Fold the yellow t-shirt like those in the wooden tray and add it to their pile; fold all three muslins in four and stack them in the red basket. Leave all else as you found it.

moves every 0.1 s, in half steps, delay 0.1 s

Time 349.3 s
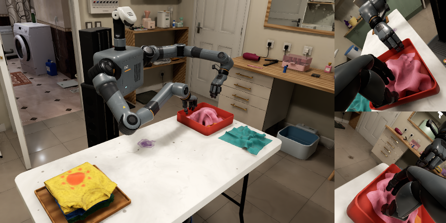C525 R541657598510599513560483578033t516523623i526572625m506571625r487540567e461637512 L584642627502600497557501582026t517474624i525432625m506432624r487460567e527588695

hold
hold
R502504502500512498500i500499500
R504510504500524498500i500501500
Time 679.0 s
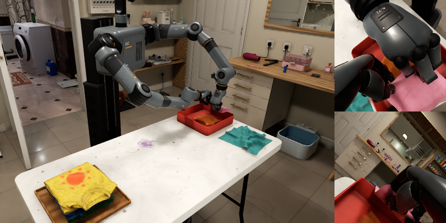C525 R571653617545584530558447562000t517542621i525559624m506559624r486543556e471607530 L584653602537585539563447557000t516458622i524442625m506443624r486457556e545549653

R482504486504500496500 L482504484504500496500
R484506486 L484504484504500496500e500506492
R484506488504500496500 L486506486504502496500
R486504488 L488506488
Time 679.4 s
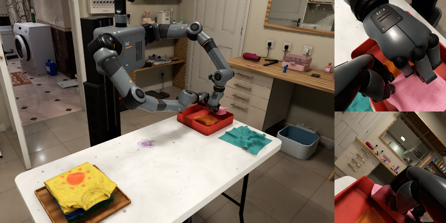C525 R567654613547582532557444561000t517542621i525559624m506559624r486543556e465612528 L580654599539582541561443555000t516458622i525442625m506443624r486457556e545549650

R486506488502500498500 L486506486502500496500
R486504488502500496500 L486504486
R486506488 L486504486502500498500
R486504488502500498500 L488504488
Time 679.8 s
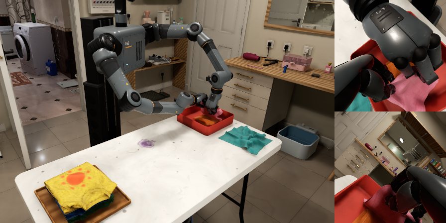C525 R564655611549580534555442560000t517542621i525559624m506559624r486543556e459615528 L578656596541581542560441554000t516458622i524442625m506443624r486457556e545549647

R486506490 L488506488
R488506490 L488506488502500498500
R488504490502498498500 L488506490
R488504490 L488506490
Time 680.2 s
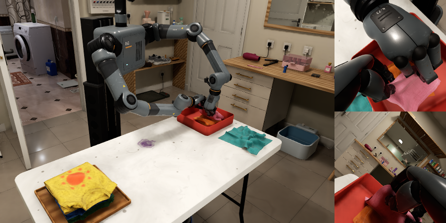C525 R562657608550580534555441559000t517542621i525559624m506559624r486543556e455617527 L575657593542580543560440553000t516458622i524442625m506443624r486457556e545549644

R488508490 L488506490
R490506492502500498500 L490506490502500498500
R490508492 L492506492
R492508494 L492508492
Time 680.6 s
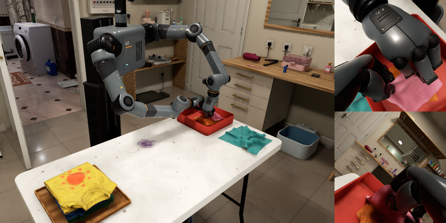C525 R560658606550579536553439559000t517542621i525559624m506559624r486543556e451619527 L573658591542579544559439553000t516458622i524442625m506443624r486457556e544550642

R492508494 L492508492
R492510494 L494510494
R492510496 L494510494
R494510496 L494510494
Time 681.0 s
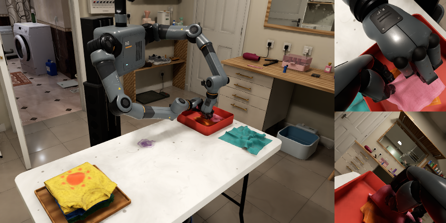C525 R558660604551578536553439559000t517542621i525559624m506559624r486543556e449620527 L571660590543579545559438552000t516458622i524442625m506443624r486457556e544551640

R494510496 L494510494
R494512496 L494512494
R494512496 L496512496
R496512496 L498512496
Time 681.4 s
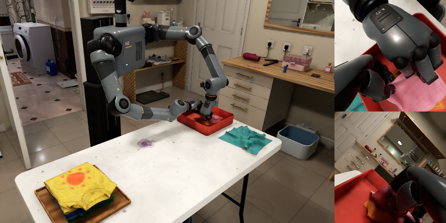C525 R557662603551578536553439559000t517542621i525559624m506559624r486543556e447621528 L570662589543579544559438552000t516458622i524442625m506443624r486457556e544552639

R496512498 L498512496
R498508500 L498508498
hold
hold
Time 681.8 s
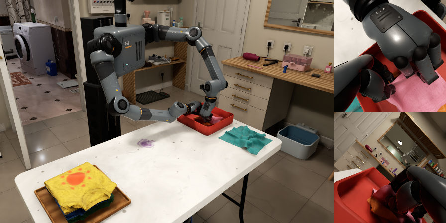C525 R556665603551578536553439559000t517542621i525559624m506559624r486543556e445623529 L569665588543579544559438552000t516458622i524442625m506443624r486457556e543554638

R498500500
L498500498
R498502498 L498502498
R496504498 L498504496
R496506498 L498506496
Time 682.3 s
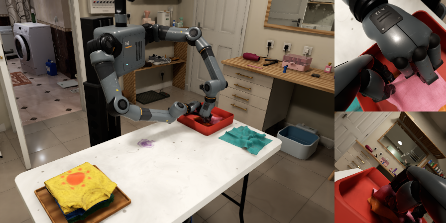C525 R556665602551578536553439559000t517542621i525559624m506559624r486543556e445623529 L569665588543579544559438552000t516458622i524442625m506443624r486457556e543554637

R496504498 L496504496
Lt502490497i499509497m500506498r500501502
R496500498498500502500t502512496 L498498498498500500500t501500500i500503499m500501500r500501505
Rt501509497i499494498m500493497 L498498498498500502500t501506502i500500499m500498501r500503507
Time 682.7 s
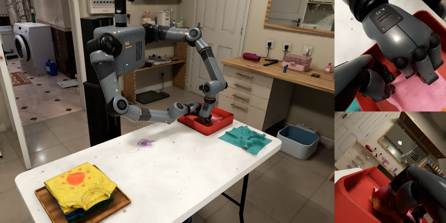C525 R555666602550579536553439559000t517542621i525559624m506559624r486543556e445623529 L568666587543579544559439552000t516458622i525442625m506443624r487458557e543555637

R498498500t501508497 Lt500508501i500499499m500497500r500502507
R500496500500500502500t501504499i500496499m500495498r500499502 L500500500498500502500t500509501i500497499m500495500r500501506
R500496498498502502500t500496501i500501500m500500499r500499505 L500498500i500497500m500497500
Rt500490502i500503500m500503500r500498509 L498498500498500502500i500497500m500497500
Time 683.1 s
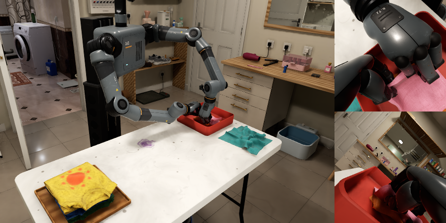C525 R555665602549580535554440559001t517542622i525559624m506559624r487542557e445622528 L568666587542580543560440554011t517467623i525440624m506440624r487460566e543555638

R498500500498500502500t499490502i500504501r500499508 L498498500t500503500i500497500m500497500
R498498498t499490501i500505501m500505501 L498498500i500497500
R500498498498500502500t500495501 L498498498498500502500t500503500i500497500m500497500
R500498498498500502500t500496500i500504500m500504500 L498496498i500497500m500497500
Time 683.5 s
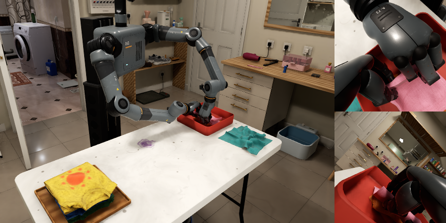C525 R554665601548581534555442560016t517531623i525563625m506563624r487541566e446621526 L568665587541581542560441554018t517470623i525436624m506436624r487460567e544555638

R498496500498500502500r500499501 L498496500498500502500t500502500
R494496498496500504500t500498500 L498496498496500504500
R494496496494500506500 L496498496494500508500
R492498494494500508500 L494498494494500508500
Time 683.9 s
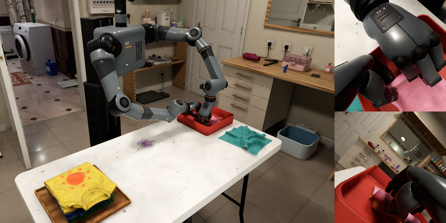C525 R554664601547583532557445561022t517528624i525566625m506566624r487540567e448619523 L567664586539583540562444555022t517472623i525434624m506434624r487460567e544555640

R492498492492502510500 L492496492492500508500
R492496492492502508500 L490494492492498508500
R492494492492500508500t500499500m500501500 L492494494492498508500t500501500i500499500m500499500
R492490496492500510500e549438465 L492492494492500510500
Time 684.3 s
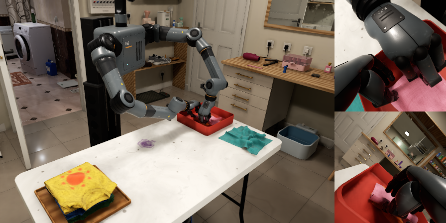C525 R552664599542587527560451563023t517527624i525566625m506566624r487540567e453611516 L566664584533587536565451559022t517472623i525434624m506434624r487460567e545556643

R494486494490502512500i500501500e561422465 L492486494490500512500
R494480494488502514500e562414471 L496480496488500514500
R494476494488502514500t500499500e560408479 L496474496488500514500t500501500
R494470496488502514500e560402487 L496470498488498512500
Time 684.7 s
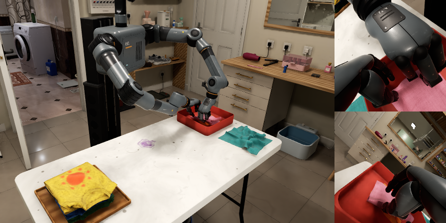C525 R551660598534592520565462566024t517527624i525567625m506567624r487540567e464597509 L564660583525592528569462562024t517473623i525433624m506433624r487460567e545557647

R498466494488502514500t500499500i500501500m500501500 L496468500488498512500t500502500i500499500m500499500
R498464498486500514500t500499500 L500464500488500512500
R500462500486500514500t500498500i500502500m500502500 L502460500488500514500i500498500m500498500
R500456500486502514500 L502454500488500514500
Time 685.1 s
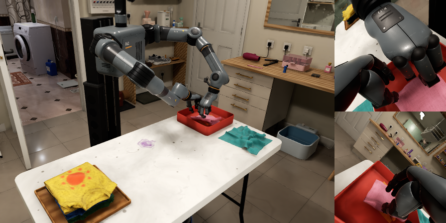C525 R550653597526596510569474568026t517526624i525568625m506568624r487540567e476576508 L563653582517597520571474565026t516475623i525432624m506432624r487460567e545557654

R500450500486502514500t500498500i500502500m500502500 L500450500488498514500t500502500i500498500m500498500
R500444500486502514500i500501500 L500446502488498514500
R502444498488502514500 L500446502488500514500
R502464500492502508500 L500466502
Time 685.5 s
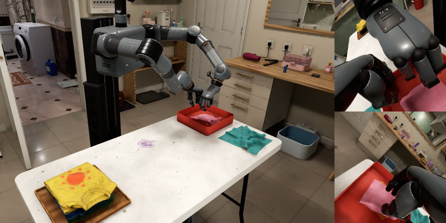C525 R550642597516599501572488569030t516524624i526570625m506570624r487540567e485552514 L563642582507599511573488568030t516476623i526430624m506430624r487460567e545555660

L500488500
hold
hold
hold
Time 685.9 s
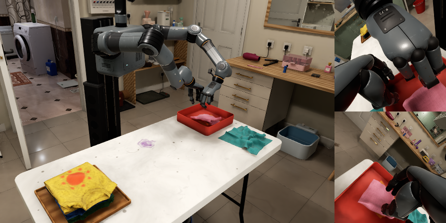C525 R550639597514599498572491568030t516524624i526570625m506570624r487540567e486543518 L563639582504600509573491568030t516477623i526430624m506430624r487460567e545554662

hold
L498500504
hold
hold
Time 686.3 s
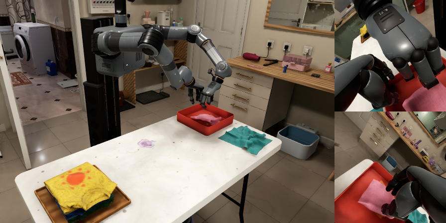C525 R550639597514599498572491569030t516524624i526570625m506570624r487540567e486544518 L563639582504600509573491568030t516477623i526430624m506430624r487460567e545554662

L500500500
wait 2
R512520508498500502500i500499500m500499500 L516520510496500504500t501498500i500499500
R524540516496500504500t500501500m500501500 L530540518492498508500t501493499i500501500m500503499r500500499
R530548522496500506500m500499500 L536548521492498510500t500499500i500499500m500501500r500499500
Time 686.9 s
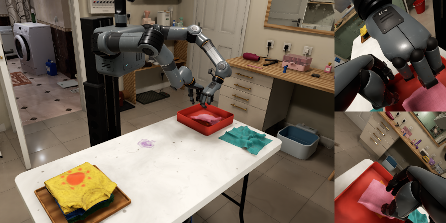C525 R551641597513599498572492568030t516524624i526570625m506570624r487540567e487544519 L564641583503600508573492568030t516476623i526430624m506430624r487460567e545556662

R528544520496500504500t500502500i500499500m500498500 L532546518492500510500t500494499i500502500m500503499r500500499
R520540514496500504500t501505499i500498499r500500499 L524540514492500508500t500502501i500500501m500500501r500500501
R512536510496502504500t500501500i500499500r500501500e517516538 L516536510492500506500t500498500i500501500m500501500r500501500
R508532508e512518526 L510534506494500504500t501491498i500504499m500504499r500500498
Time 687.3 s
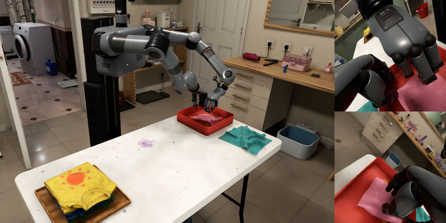C525 R556651601509599495573497569026t517526624i525568625m506568624r487540567e492550528 L570651587496600502573502568024t517472623i526431624m506432624r487460566e545566661

R506530506 L508532506t500502500i500502500m500500501r500499500
R504530504 L506530504m500499501r500500501
R504528502r500499500 L502528502i500499501
R502524502 L502524502m500499500
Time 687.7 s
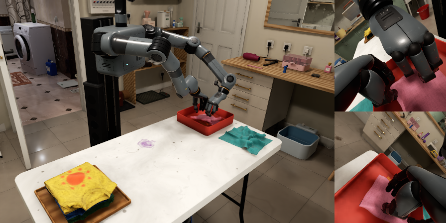C525 R558658603508599494573498568026t517526624i525568625m506568624r487541567e494555532 L572658588494600499573505568023t517472623i525432624m506433625r487459566e544572659

R502520502 L502520502
R500518502 L500520502
R500518500 L500518500
R498516500 L500516500
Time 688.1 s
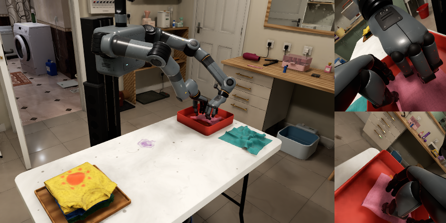C525 R558663603508599494573498568026t517526624i525568625m506568624r487540567e494560533 L573663589494600499573505568026t517475623i525432625m506432625r487460567e543575657

R500514500 L500514500
R500514500 L500514500
R498514500 L498514500
R498512500 L498512498
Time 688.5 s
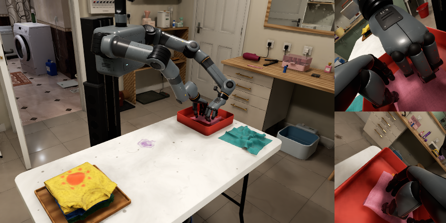C525 R558666603508599494573498568026t517526624i525568625m506568624r487540567e494563533 L573666588494600499573505568026t517475623i525432625m506432625r487460567e542578656

R498510498 L498508498
R498506498 L498506498
R500504498 L498506498
R500502500
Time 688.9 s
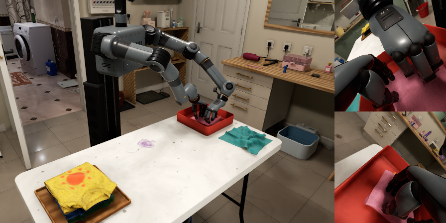C525 R558668603508599494573498568026t517526624i525568625m506568624r487540567e494565533 L572668588494600499573505568026t517475623i525432625m506432625r487460567e542579655

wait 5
L500498498
hold
hold
hold
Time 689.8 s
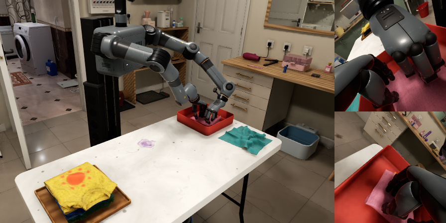C525 R558669603508599494573498568026t517526624i525568625m506568624r487540567e494566533 L572668588494600499573505568026t517475623i525432625m506432625r487460567e542579655

R500502500 L498502500
R500504500m500501500 L498504500
R498506500 L498504500
L500504500
R498504498t500499500
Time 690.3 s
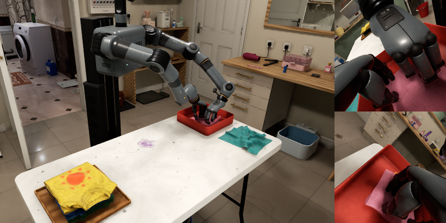C525 R557669603508599494573498568026t517526624i525568625m506568624r487540567e493566533 L572669588494600499573505568026t517475623i525432625m506432625r487460567e542580654

Rt500497500i500502500m500502500 L498502498t500502500i500498500m500498500
hold
R498500498t500496500i500503500m500503501 L498500498t500502500i500498500m500498500
Rt501496500m500503501 L498500498t500502500i500498500m500498500
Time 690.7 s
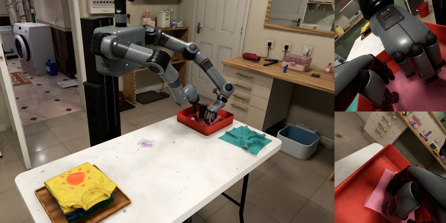C525 R557670602508599494573498568029t516524624i526570625m506570624r487540567e493567533 L572669587494600499573505568029t517476623i526430625m506430625r487460567e542580654

R496500498t501495500i500502500m500504501 L496498498502500500500t500503500i500498500m500498500
R496500498t501495500i500502500m500505500 L496498498t500503500i500497500m500497500
R498498498t500496500 L498498498
R498496500t500499500m500503500 L498496498500500498500
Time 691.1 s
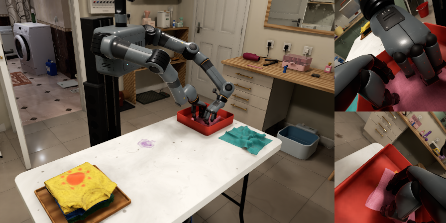C525 R557670602508599494573498568038t517519623i526572625m506574625r487540567e493567532 L571669587494600500573504568035t517479623i526428625m506428625r487460567e542580654

R500490500t499501500i500501500 L500490500
R500484500m500499500 L500484500
R500480500 L500480500
R500478500t500501500m500498500 L500478500
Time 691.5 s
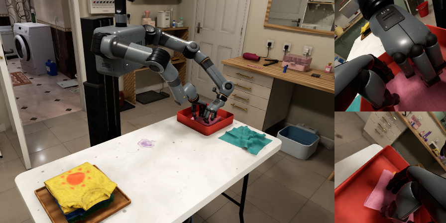C525 R557667602508599494573498568039t517519623i526573625m506575625r487540567e493565531 L571667587495600500573504568036t517479623i526427625m506427625r487460567e542578655

R500474500t500499500i500501500m500499500 L500476500t500502501i500499500m500499500
R498468498t500499500m500501500 L500470500
R496464496i500502500 L500464500t500502500i500498500m500498500
R494460494i500501500e500454496 L502458502
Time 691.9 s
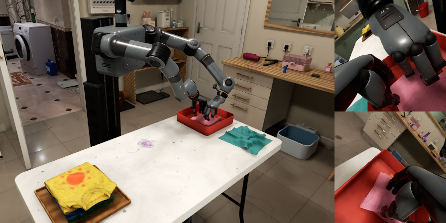C525 R556661602508599494573498568039t517519623i526574625m506574625r487540567e493560531 L571661587495600500573504568039t517481624i526426625m506426625r487460567e543574657

R492456492t500498500i500502500m500501500 L502456502502500500500
R490454492i500501500m500501500 L502454502t500501500i500499500m500499500
R488456490i500501500m500501500 L502456504t500502500i500499500m500499500
R488458486502506500500m500501500 L504456504498494500500
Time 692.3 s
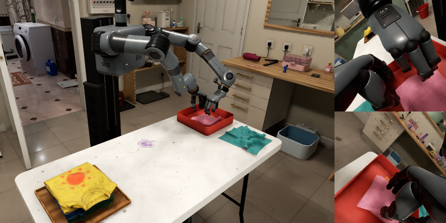C525 R555652600509599494573498568042t516518623i526576625m506576625r487540567e493550529 L572652587495600501573503568041t517482624i526425625m506424625r487460567e544568660

R486462480504514500500i500501500m500501500 L506462504498488500500i500499500m500499500
R482462474504518500500 L508462504498486500500
R480464470504518500500t500499500i500501500m500501500 L510464502498486500500t500501500i500499500m500499500
R479466464504516500500 L512466504496486500500i500499500
